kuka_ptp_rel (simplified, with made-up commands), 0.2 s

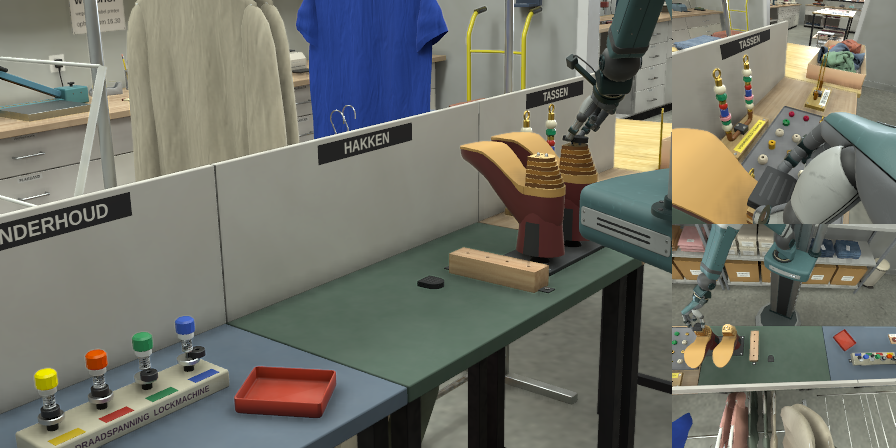R joints 22 37 101 -4 54, 682 -217 1058, 48 33 -82, 46 -88 -9, 25, tips 15 17 124, 14 71 125, 7 44 67. Torso joints 738. Base. Camera -924 1005 1440, 89 -36 -28, -39 -92 -4

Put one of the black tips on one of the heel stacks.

PTP_REL {A1 0.04, A2 0.61, A3 -0.06, A4 -0.49, A5 0.43}
GRIP(10.4)
